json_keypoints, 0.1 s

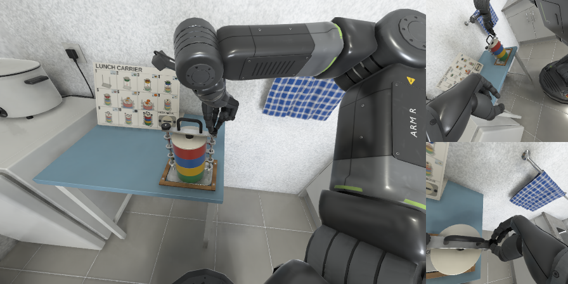R 423 -238 1037, 1 1 -100, 48 -88 0, 8, tips 15 37 123, 24 60 125, 6 59 124, -10 40 64, -21 39 57. L 393 337 1102, 0 -1 -100, -25 97 -1, 5, tips 15 -32 124, 15 -62 126, 6 -43 74, -10 -40 66, -22 -39 59. Base. Head -31 35. Camera 143 -45 1281, 61 -43 -67, -52 -85 8
{"right": {"points": [422.6, -238.6, 1156.8, 416.7, -225.6, 1036.9, 429.9, -250.1, 1036.8], "thumb": [15.2, 36.7, 123.4], "index": [23.5, 59.9, 125.1], "middle": [6.1, 59.3, 123.6], "ring": [-9.7, 40.2, 63.6], "little": [-21.1, 39.2, 57.3]}, "left": {"points": [392.8, 338.1, 1222.1, 389.6, 349.5, 1102.0, 396.0, 324.9, 1102.2], "thumb": [15.4, -32.2, 124.4], "index": [15.3, -61.7, 125.8], "middle": [6.3, -43.4, 74.5], "ring": [-9.7, -40.2, 65.9], "little": [-21.5, -39.4, 59.5]}, "base": [0.0, 0.0, 0.000], "head": [-0.548, 0.604]}

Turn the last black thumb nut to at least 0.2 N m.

{"right": {"points": [422.8, -238.0, 1151.2, 424.0, -224.1, 1031.3, 421.3, -251.1, 1031.2], "thumb": [15.7, 37.4, 123.6], "index": [23.6, 59.9, 124.1], "middle": [6.3, 58.9, 124.6], "ring": [-9.7, 40.3, 61.7], "little": [-20.9, 39.2, 55.9]}, "left": {"points": [392.8, 339.0, 1221.9, 389.5, 350.6, 1101.9, 396.0, 325.8, 1102.0], "thumb": [15.2, -31.7, 124.5], "index": [15.3, -61.6, 125.8], "middle": [6.1, -43.5, 74.4], "ring": [-9.8, -40.2, 66.6], "little": [-21.2, -38.7, 59.7]}, "base": [0.0, 0.1, 0.000]}
